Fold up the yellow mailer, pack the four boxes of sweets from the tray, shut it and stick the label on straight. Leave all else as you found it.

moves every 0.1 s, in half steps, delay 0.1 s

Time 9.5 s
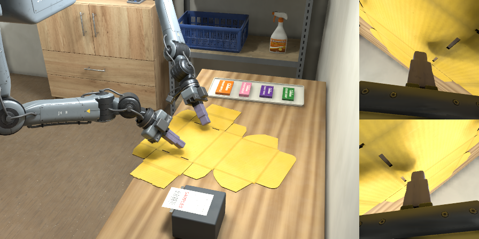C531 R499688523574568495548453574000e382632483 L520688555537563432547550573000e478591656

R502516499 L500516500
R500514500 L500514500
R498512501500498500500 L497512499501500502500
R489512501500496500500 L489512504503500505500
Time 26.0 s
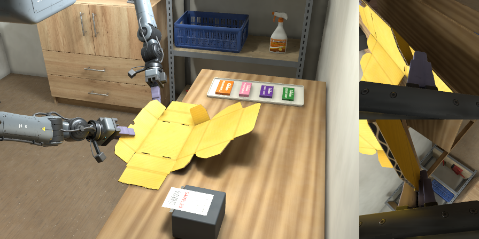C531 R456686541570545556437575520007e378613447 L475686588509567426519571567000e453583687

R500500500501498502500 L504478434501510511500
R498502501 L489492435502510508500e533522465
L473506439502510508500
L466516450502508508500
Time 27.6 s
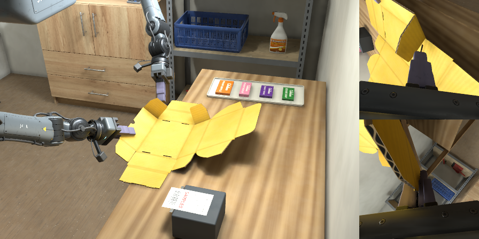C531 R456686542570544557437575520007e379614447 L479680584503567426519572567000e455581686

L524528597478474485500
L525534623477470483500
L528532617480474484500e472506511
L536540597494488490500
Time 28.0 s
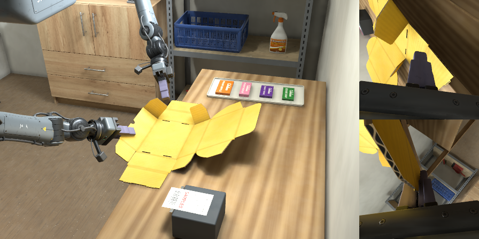C531 R456686542570544556437575520007e378614447 L483685601520557420516578560000e448580691

L539546570512504498500
L536544528529518507500
L526538493537526514500
L507532464526520510500
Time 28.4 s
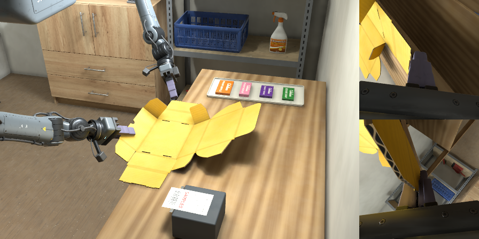C531 R456686542570544557437575520007e378614447 L491694616520562424519574565000e450581689

L490524449
L482488451
L487444459
L488420458497500502500
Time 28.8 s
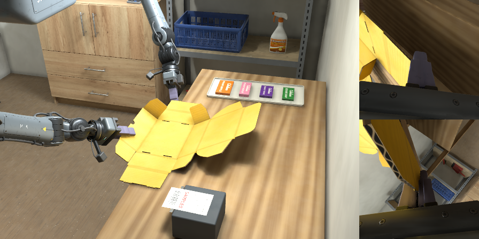C531 R456687541570544556437575520007e378614446 L491697607511571431521566572000e454583686

L487420457492500502500
L484426451492500502500
L483434445494502501500e504476507
L479452429500502500500
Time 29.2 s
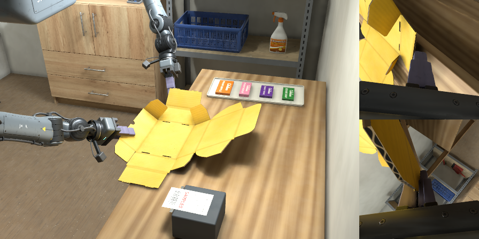C531 R456686541570544556437575520007e378614447 L489683600511569429521569570000e452575690

L474474416508500498500
L476496415518500495500
L477510421527500494500
L479520425530500492500
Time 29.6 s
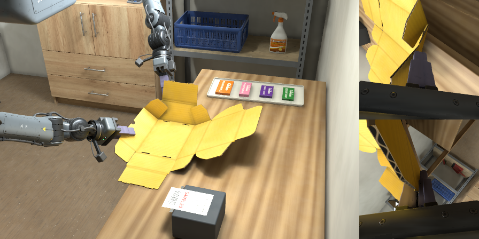C531 R456686542570544556437575520007e378614447 L484674583512573433522564574000e456577687

L483522432527500492500
L487518457518500495500
L497508486
L500504500
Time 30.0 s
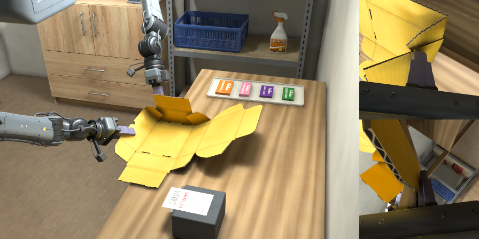C531 R456686542570544556437575520007e378614447 L479678570516584448525548584000e464588676

hold
hold
hold
L500494532497498499500
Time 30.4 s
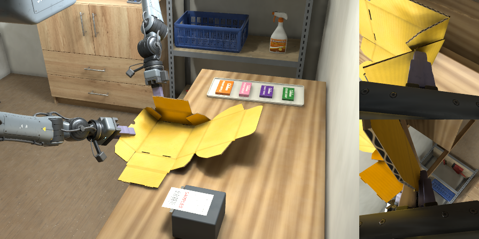C531 R456686542570544556437575520007e378614447 L479678569516584448525547584000e464588676

L496484564495498496500e469454551
L484482578494496497500
L476480568493496495500
L463482557492494493500
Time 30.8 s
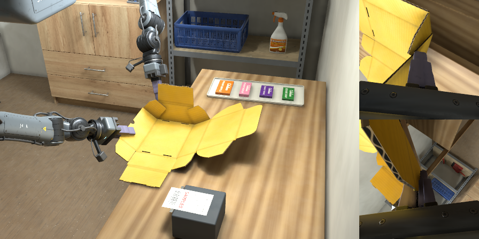C531 R456686542569544557437575520007e379614447 L479676578519582447525549584000e458581684

L456484548490496490510
L462492526493512474508
L476500502496528459514
L481506490497534454500
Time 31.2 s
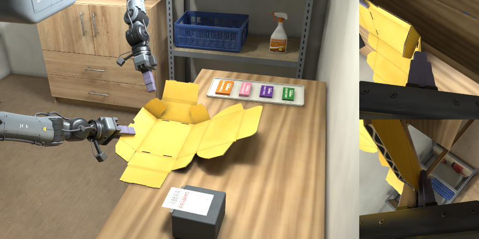C531 R456686542570544557437575520007e379614447 L470672590527576441532551580000e449573693

L481506490499536453518
L479504491499536453500
L479504491499536453514
L479504491499536453500
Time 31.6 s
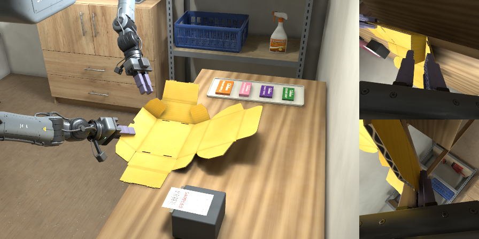C531 R456686542570544557437575520007e379614447 L466673588534564431567535565021e446578692

L479504491499536453509
L479506491501536452500e503522489
L480506488501534452500
L484504488503534452500
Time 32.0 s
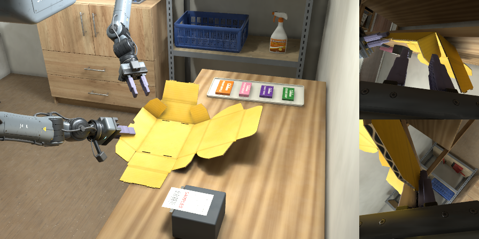C531 R456686542570544557437575520007e379614447 L461674586534551421590506543037e445583691

L486506487509534454500
L493506488512532452500
L496506484514532451503
L498508485517530452500
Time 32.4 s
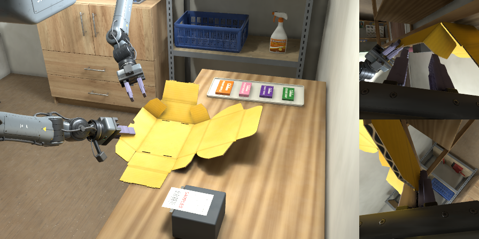C531 R456686542570544557437575520007e379614447 L458675584530543415594470518037e446586689

L503508485518528454500
L504508482518526454500
L506512478519524455500
L511518466514518467500e520522475
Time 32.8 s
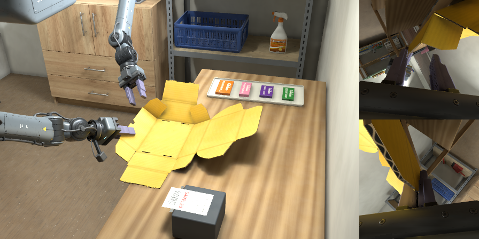C531 R456686542570544557437575520007e379614447 L458677580527543414578438493040e448588687

L514522456510512481500
L512520459504506491500
L509516470
L510516472
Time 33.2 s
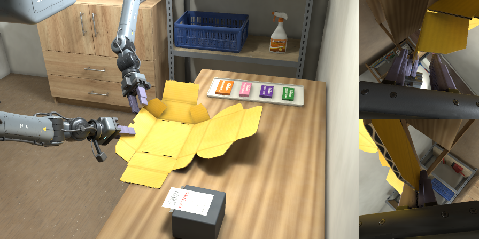C531 R456686542570544557437575520007e379614447 L461681572526545414564426481040e452594681

L512518468
L512518464
L510518465500500500460
L505512476
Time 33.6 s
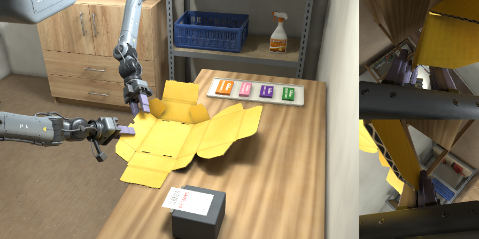C531 R456686542570544557437575520007e379614447 L463685565526545414564426481040e454599675

L502504492
hold
hold
hold
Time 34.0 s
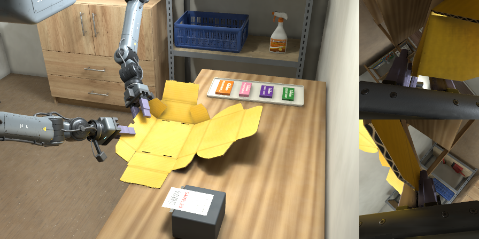C531 R456686542570544557437575520007e379614447 L464687562526545414564426481032e454601673

hold
hold
hold
hold
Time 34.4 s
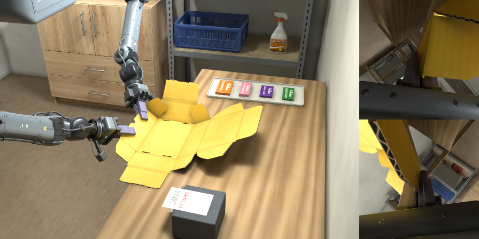C531 R457686542570544556437575520007e379614447 L464687562526545414564426480007e454601673

R500500500500500500500
hold
hold
hold
R500500500500500500500
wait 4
R500502500500500500533
hold
hold
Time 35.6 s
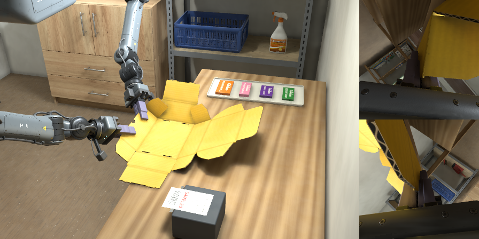C531 R457685542570544556437575520007e379614447 L464686562526544414564425481007e454601673

hold
hold
hold
hold
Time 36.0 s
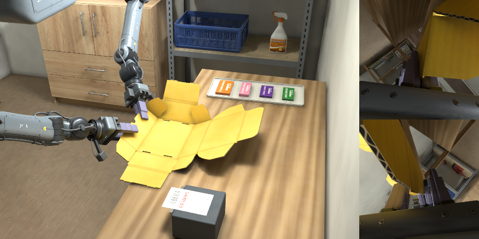C531 R457686542570544556437575520040e379614447 L464686561526544414564425481007e454601673

hold
R489494492501498502500
R469484476499498503500
R452478463
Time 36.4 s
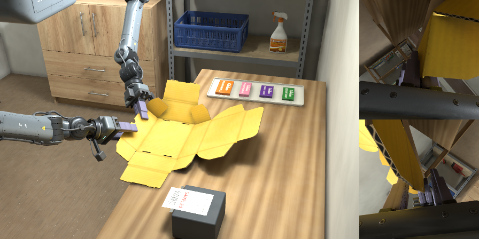C531 R455685541569544557436574520040e378613446 L464686562526544414564425481007e454601673

R448474460
R460476461510508506493
R476486461528518517500
R482496460540526526486
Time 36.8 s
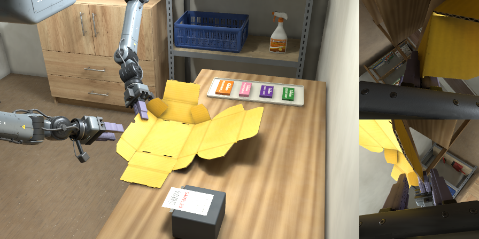C531 R446680533570545556435572523040e371605438 L464686562526544414564425481007e454601673

R486498458541528528500
R485498456541528528493
R487498457542530527500
R486498458543530529493
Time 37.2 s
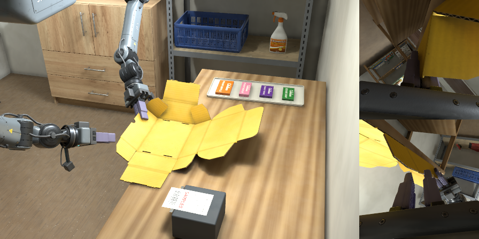C531 R442679522573542554431542559019e365600435 L464686562526544414564425481007e454601673

R484498459542528530500
R486498458541528528495
R488500458539528529500
R490506465539528533495e494482490
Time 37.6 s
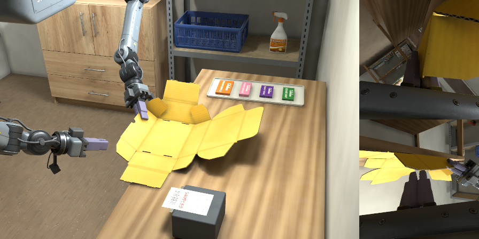C531 R439679513576541551442506581005e360596433 L464686562526544414564425481007e454601673

R496510472538528536500
R502514478535526538500
R505518484534524541500
R509522491533522543500
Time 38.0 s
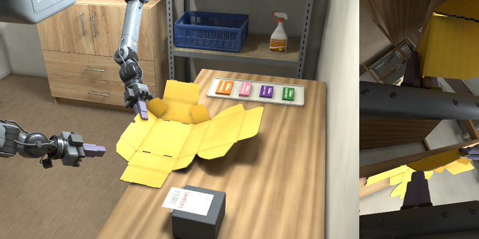C531 R438681507573548548463468587000e359592431 L464686562526544414564425481007e454601673

R514526497530520545500
R516528500528518546500
R515528503528516546500
R517528502528516546500
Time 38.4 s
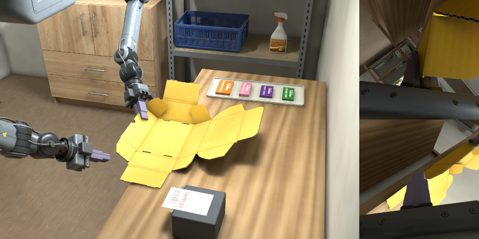C531 R441687506563559551492440580000e361592430 L464686562526544414564425481007e454601673

R515528503529518548500
R522516515523514537500
R535498538e535522510
R546480541503500505500
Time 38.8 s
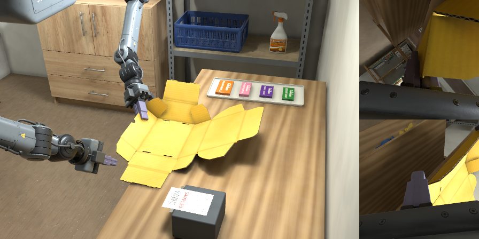C531 R446691509550566556520428567000e367595431 L464686562526544414564425481007e454601673

R550464527500496504500
R550458520501494506500
R549462530501492506500
R542472547504490507500 L497500499501502502500
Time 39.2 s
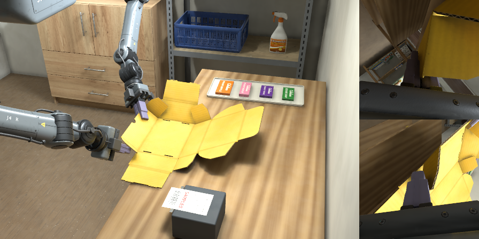C531 R456684515545567558521428567000e375597432 L464686562527544415564425482007e454601673

R531484560505490509500
R517498564502492508500
R504514564502492508500
R494518551501494506500
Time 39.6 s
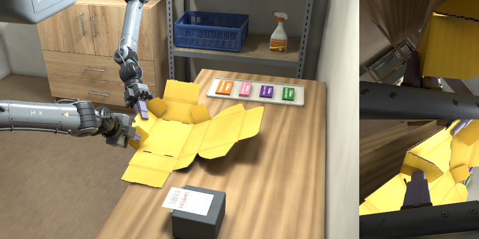C531 R462682528537569563520428567000e385602436 L464686562527544415564425481007e454601673

R495510528
hold
hold
hold
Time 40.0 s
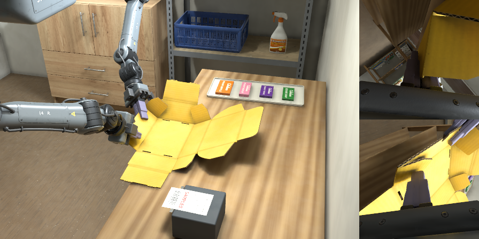C531 R462684533534569563521428567000e388606440 L464686562527544414564425481007e454601673

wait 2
R498502501
hold
R499500503
hold
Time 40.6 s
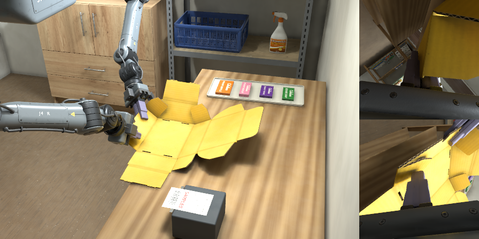C531 R461684533534569564521428567000e388606440 L464686562527544414564425481007e454601673

hold
hold
R503486464499506494500
R503474427498512488500e459458459
R489482410497510490500e455450456
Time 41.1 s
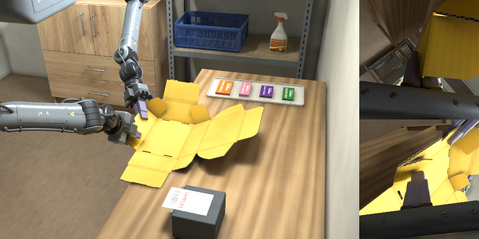C531 R462682531537568563520428566000e386605438 L464686562526544414564425481007e454601673

R487494415498506497527e464454465
R524500425501498502500
R569500430504490507540
R594498434503488510540
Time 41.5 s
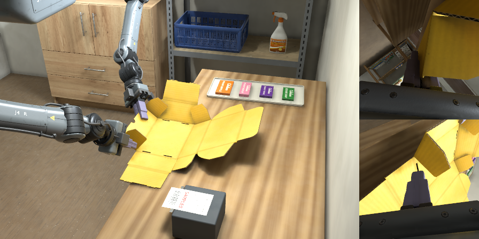C531 R462680512542568560520428567000e380596431 L464686561527544414564425481007e454601673

R597502439502488512540
R596510447502488512540
R598516457503490510528
R593522469503490510500e616496548
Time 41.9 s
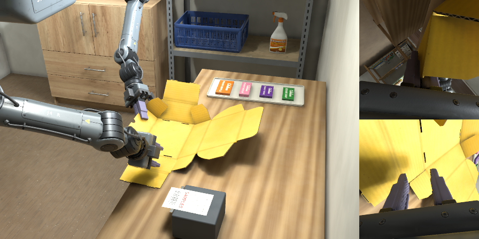C531 R483681499530569566520428567046e398596434 L464686562526544414564425481007e454601673

R586526477501490511500e624486559
R570520493499494507500e598490560
R537514525
R511510549
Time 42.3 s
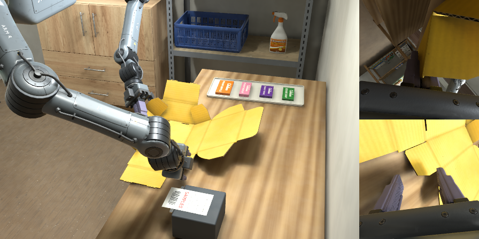C531 R501685494521569569520428566060e423595447 L464686561526544414564425481007e454601673

R503500555
R494486547498504497500
R474470535497510490500
R459460530497514486500
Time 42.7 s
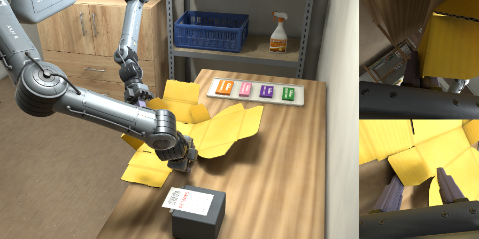C531 R503685505522570568520428567060e423597449 L464686562527544415564425481007e454601673

R459458530496516484500
R472462541496518484500
R487470555497520481500e455512489
R503482563497520481500
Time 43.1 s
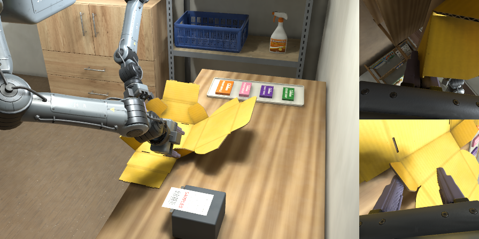C531 R496677511536569563520429567060e406600440 L463686561526544414564425481007e454601673

R521500562496518484500
R533518551498512488500
R537536534501506493500
R531538515500504496500 L500502500
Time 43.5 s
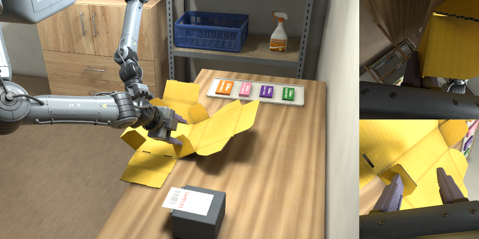C531 R499676525553565554520428567060e404606445 L464686562526544414564425481007e454601673

R515522506499502498500
R491494489501494506500
R467460466504484516500
R459452438504484516500
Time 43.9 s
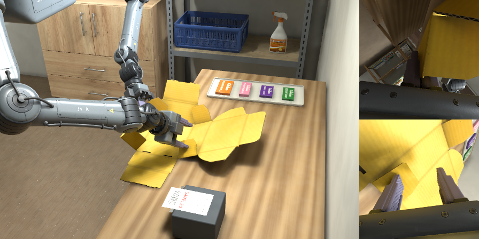C531 R502680527553565554520428566060e407608448 L464686562526544414564425481007e454601673

R462472416503490510500e473452444
R474492428
R488498466
R497500495
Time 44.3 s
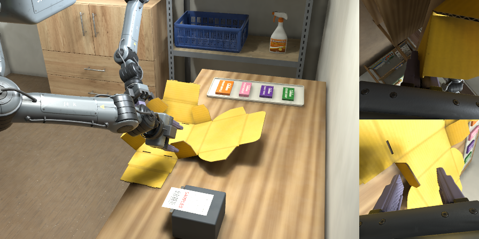C531 R494673511544568559521428566060e402599437 L464686561527544414564425481007e454601673

hold
hold
R500500500
R478504485499498503485
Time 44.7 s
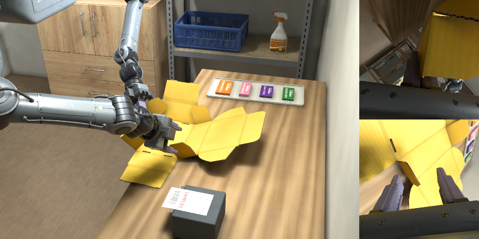C531 R494673510543567560521428566060e401598437 L464686562526544414564425481007e454601673

R440510458498496505500
R411514435498496508470
R402514431497494511500
R404516434497494511469
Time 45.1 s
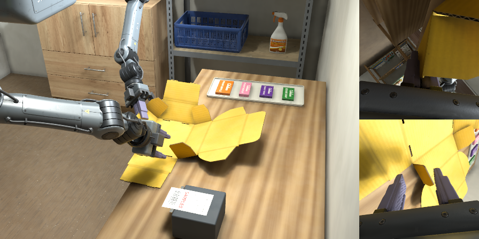C531 R482675502540570560522430568043e393595432 L464686562526544414564425481007e454601673

R407518435498494508500
R409526434497496506484e447458475
R415540437497500502500e448464481
R436562451495508491500
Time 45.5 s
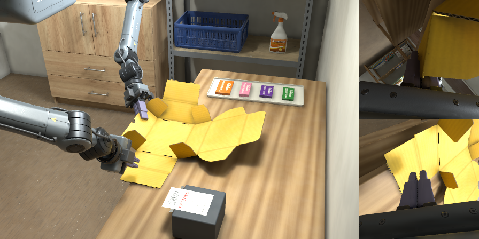C531 R461679488533574559524433570000e380586425 L464686562526544414564425481007e454601673

R467590473493514479500
R491588505494514476500
R510560538
R518514549
